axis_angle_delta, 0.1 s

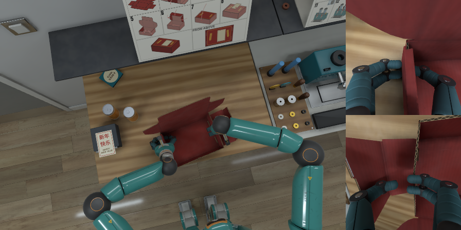R 547 -127 72, 5 -18 -98, -19 96 -19, 16, tips 0 -19 129, 12 15 129, -12 14 127. L 558 154 17, 58 4 -81, 10 -99 2, 9, tips 0 16 129, 12 -11 127, -12 -9 129. Base. Camera 449 119 1193, 18 -3 -98, -20 -98 0

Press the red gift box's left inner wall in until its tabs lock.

right position: 0.2 -0.2 -0.9; rotation: -0.86 0.41 -0.30 0.9; gripper: 2.4; thumb: 0.0 0.0 0.0; index: 0.0 0.6 0.4; middle: 0.0 1.0 0.8
left position: 0.1 0.1 -0.9; rotation: 0.69 -0.59 0.42 2.2; gripper: 0.0; thumb: 0.0 -0.4 -0.2; index: 0.0 0.1 0.0; middle: 0.0 0.0 0.0
base: 0.0 0.0 0.0
